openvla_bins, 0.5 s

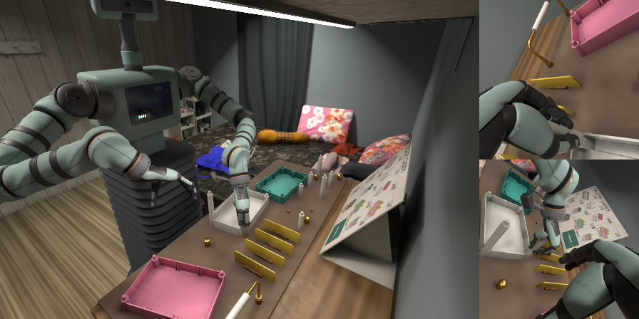R -170 103 601, 11 88 46, 95 -22 20, 81, tips 13 -10 103, 18 89 104, 3 90 105. L 6 196 736, 2 87 49, -28 -47 84, 8, tips 14 -25 105, 18 -43 104, 3 -48 104. Base. Camera 1374, -2 -90 -44

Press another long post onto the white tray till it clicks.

129 129 128 128 128 128 255 128 128 128 128 128 128 128 128 128 128 118 122 128 128 128 36 128 141 131 129 123 130 128 125 129 128 128 128
